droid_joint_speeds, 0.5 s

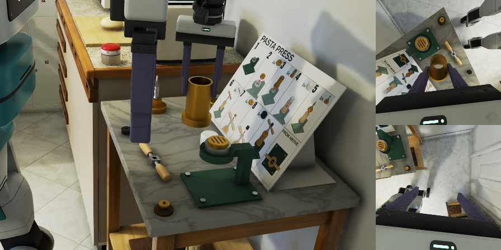R joints -15 131 25 106 -51 85 -152, 394 -344 372, 0 0 -100, 0 -100 0, 128. L joints 107 23 -111 85 -72 79 141, 507 109 215, -1 1 -100, -99 10 1, 58. Torso joints 386. Base. Camera 416 -943 658, 6 89 -45, 100 -3 8

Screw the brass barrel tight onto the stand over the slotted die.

[0.00, 0.00, 0.00, 0.00, 0.00, 0.00, 0.00, 0.00, -0.07, -0.62, 0.03, -0.82, 0.18, 0.13, 0.71, 0.61, 0.000, 0.000, 0.000, 0.000]
